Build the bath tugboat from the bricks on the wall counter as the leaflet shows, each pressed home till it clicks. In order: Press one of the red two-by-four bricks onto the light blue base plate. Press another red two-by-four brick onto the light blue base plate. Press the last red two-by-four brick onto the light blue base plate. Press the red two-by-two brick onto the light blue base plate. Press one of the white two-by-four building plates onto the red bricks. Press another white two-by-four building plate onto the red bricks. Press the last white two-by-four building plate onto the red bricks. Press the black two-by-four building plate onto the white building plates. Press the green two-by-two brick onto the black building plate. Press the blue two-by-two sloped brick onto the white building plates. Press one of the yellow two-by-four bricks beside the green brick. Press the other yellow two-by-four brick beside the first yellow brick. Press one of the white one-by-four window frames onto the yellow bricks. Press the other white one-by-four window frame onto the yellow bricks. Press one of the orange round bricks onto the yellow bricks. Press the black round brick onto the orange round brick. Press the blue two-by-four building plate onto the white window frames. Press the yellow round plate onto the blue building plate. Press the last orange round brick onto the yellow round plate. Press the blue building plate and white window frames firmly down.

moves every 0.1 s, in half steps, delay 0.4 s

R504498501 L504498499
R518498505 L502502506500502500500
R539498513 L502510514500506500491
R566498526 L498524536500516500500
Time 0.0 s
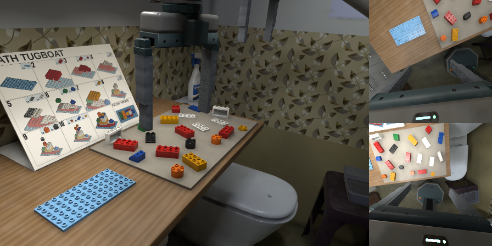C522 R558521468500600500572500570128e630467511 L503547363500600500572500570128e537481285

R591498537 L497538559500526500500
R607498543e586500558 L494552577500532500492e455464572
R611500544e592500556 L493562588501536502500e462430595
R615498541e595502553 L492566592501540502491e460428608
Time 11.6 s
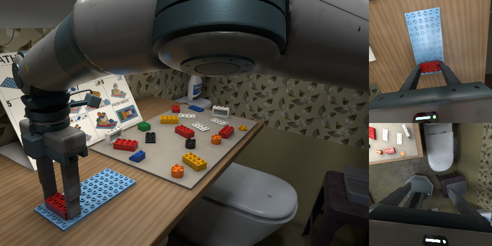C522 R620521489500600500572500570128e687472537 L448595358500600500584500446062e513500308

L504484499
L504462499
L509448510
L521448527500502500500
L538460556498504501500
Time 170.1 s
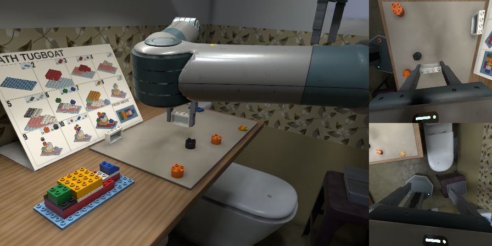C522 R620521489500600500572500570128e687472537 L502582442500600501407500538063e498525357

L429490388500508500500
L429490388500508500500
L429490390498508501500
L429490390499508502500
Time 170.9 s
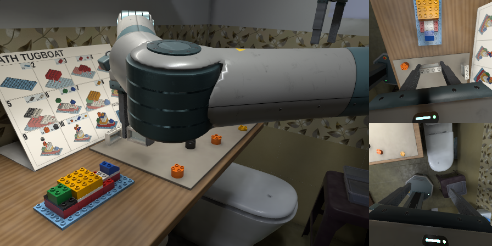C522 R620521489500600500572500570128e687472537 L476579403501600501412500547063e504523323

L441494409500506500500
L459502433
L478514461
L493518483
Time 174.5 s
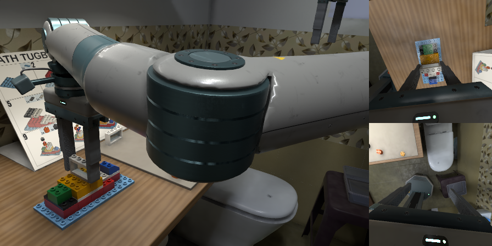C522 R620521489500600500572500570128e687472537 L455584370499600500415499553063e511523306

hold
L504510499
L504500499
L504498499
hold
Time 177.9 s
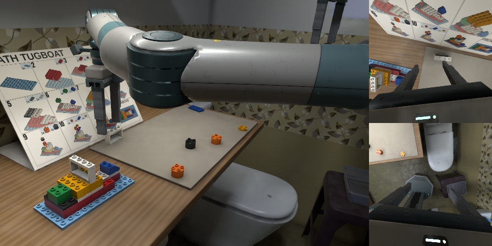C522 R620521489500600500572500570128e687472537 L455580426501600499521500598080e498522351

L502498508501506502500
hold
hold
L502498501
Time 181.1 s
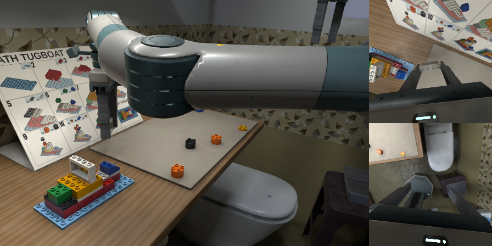C522 R620521489500600500572500570128e687472537 L457580415500600500494500600063e499523344

L507462391499426498500
L507468404500434500500
L507480425500448500500
L504494444498462501500
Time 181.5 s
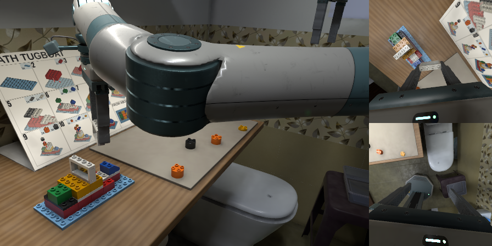C522 R620521489500600500572500570128e687472537 L457573394500600500447500585063e503521326

L505510469498478501500
L504518486
L503514497500498500500
L502506499
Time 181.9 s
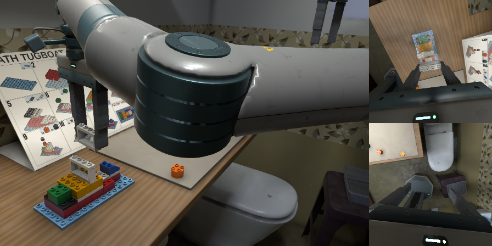C522 R620521489500600500572500570128e687472537 L458568378500600501419499559063e508520313

hold
hold
hold
hold
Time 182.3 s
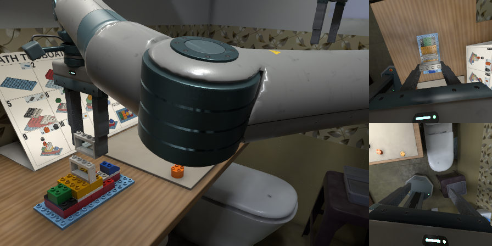C522 R620521489500600500572500570128e687472537 L458571375500600500416500554063e510521310

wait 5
L504504501
L504528501e498502501
L504550499e499504496
L502552499
L502538499
L502520499
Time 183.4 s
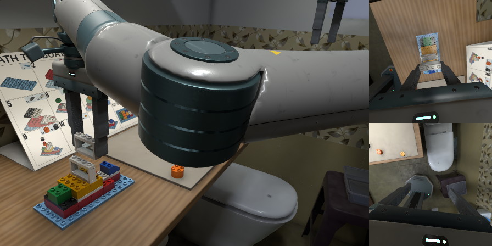C522 R620521489500600500572500570128e687472537 L458572376500600500416500554063e510521310

L504512499
L502506499
L502506501
L502506499
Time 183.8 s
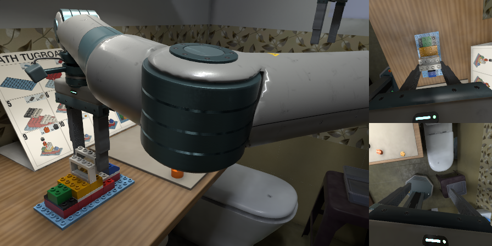C522 R620521489500600500572500570128e687472537 L458581375500600500416500554063e510522309

L504508501
L504510499
L504516499
L504522499
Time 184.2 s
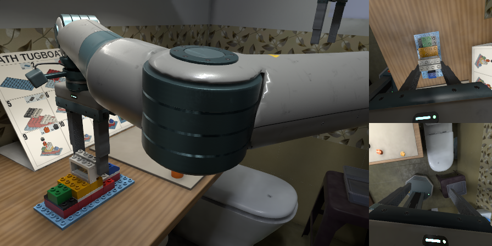C522 R620521489500600500572500570128e687472537 L458582375500600500416500554063e510522308

L504522499
L504522499
hold
hold
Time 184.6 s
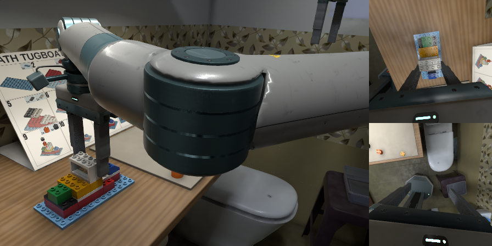C522 R620521489500600500572500570128e687472537 L458583375499600500416499554063e510522308

L504520499
L504510499
L504500499
L504498499
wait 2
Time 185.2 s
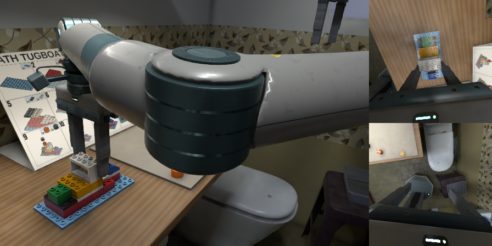C522 R620521489500600500572500570128e687472537 L458584375499600500416500554063e510523308

hold
hold
L504498499499500498511
hold
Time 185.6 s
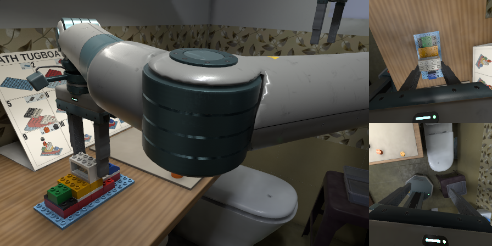C522 R620521489500600500572500570128e687472537 L458584375500600500416500554063e510523308

hold
hold
L502494501
L502484501
L502470501
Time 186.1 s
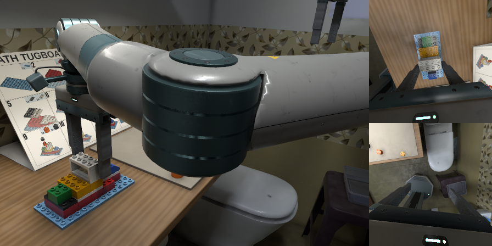C522 R620521489500600500572500570128e687472537 L458584375500600500416500554074e510523308

L502450499501500502500
L504436501501500502497
L516434506
L535444512500498500500
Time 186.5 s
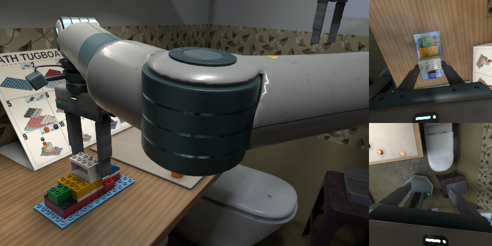C522 R620521489500600500572500570128e687472537 L458582375501600500416501554074e510522309

L564476525
L589510534500498500490
L608534541500498500500
L616542545500496500494
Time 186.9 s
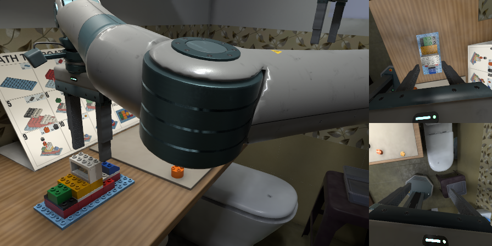C522 R620521489500600500572500570128e687472537 L459573376500600500416500554074e510521309

L618546546
L618546546501496498496
L613544543e493508512
L606540539e491504517
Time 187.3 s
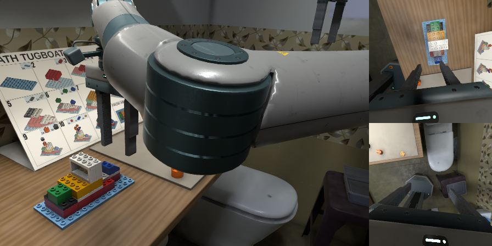C522 R620521489500600500572500570128e687472537 L474574382499600500415499553055e511521307

L585532533501498498500
L563524523
L540514515
L523506508499500498497
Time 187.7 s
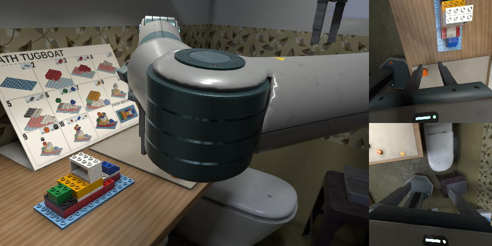C522 R620521489500600500572500570128e687472537 L494582390499600500414499551051e511523306

L512502505
hold
hold
hold
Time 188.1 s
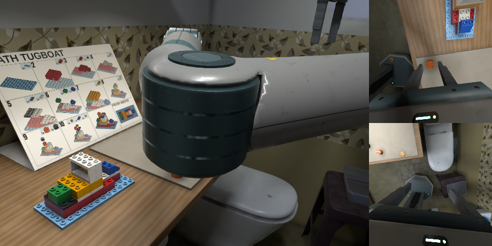C522 R620521489500600500572500570128e687472537 L504586394500600500413500550051e510523309

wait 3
L502516499
L500534500
L500542500
L501536502
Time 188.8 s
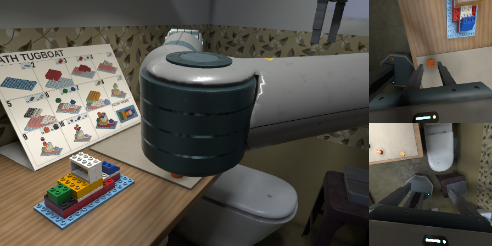C522 R620521489500600500572500570128e687472537 L505587394500600500413500550048e510523309

L502522501
hold
L502500499
hold
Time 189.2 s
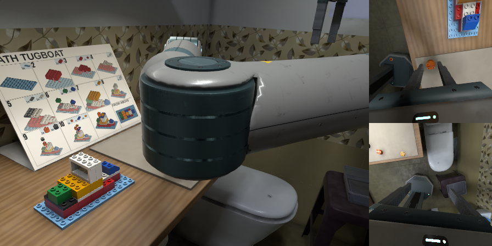C522 R620521489500600500572500570128e687472537 L504591394500600500413500550048e510525309

L502498499501500502460
L502498499501500502460
L504498499500500500460
L504496499500500500490
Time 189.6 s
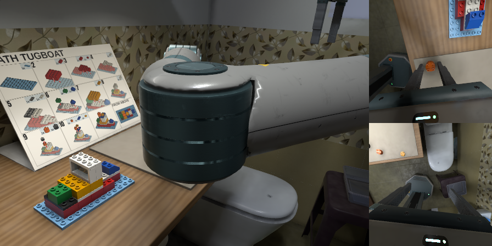C522 R620521489500600500572500570128e687472537 L504595394500600500413500550048e510526310

L502484499500500500490
L502462499500500500490
L488440493
L465428479
L437428463500502500500
